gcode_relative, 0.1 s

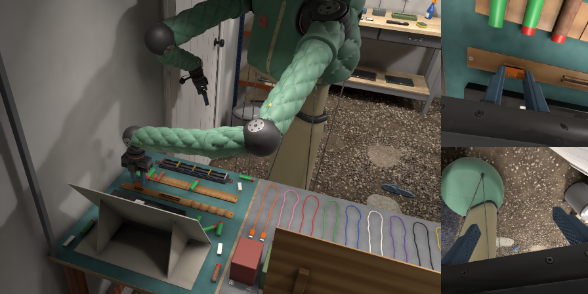R 227 -394 86, -29 0 -96, -18 -98 6, 110. L 781 52 44, 0 0 -100, -64 77 0, 28. Base. Camera 1153 1152 1004, -47 -68 -57, -84 53 6

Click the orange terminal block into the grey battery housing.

T2 G91 G1 X-16.5 Y-3.8 Z8.0 A0.0 B0.0 C0.0 S0.0
